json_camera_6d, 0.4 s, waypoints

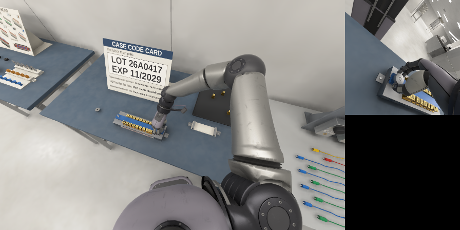R -59 75 643, 1 52 85, -58 70 -42, 25, tips 13 21 104, 20 58 105, 5 58 105, -8 33 55. Base. Head -10 59. Camera 647, 0 -52 -86
{"arm": {"position": [-0.059, 0.075, 0.643], "rotation": [0.814, 0.493, -0.306, -0.581, 0.697, -0.420], "gripper": 0.025, "thumb": [0.013, 0.021, 0.104], "index": [0.020, 0.058, 0.105], "middle": [0.005, 0.058, 0.105], "ring": [-0.008, 0.033, 0.055]}, "base": [0.000, 0.000, 0.000], "head": [-0.181, 1.027]}

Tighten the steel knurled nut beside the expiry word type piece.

{"arm": {"position": [-0.059, 0.075, 0.644], "rotation": [0.493, 0.741, -0.456, -0.870, 0.423, -0.254], "gripper": 0.022, "thumb": [0.013, 0.024, 0.104], "index": [0.020, 0.057, 0.105], "middle": [0.005, 0.056, 0.104], "ring": [-0.008, 0.033, 0.055]}, "base": [0.000, 0.000, 0.000], "head": [-0.182, 1.027]}
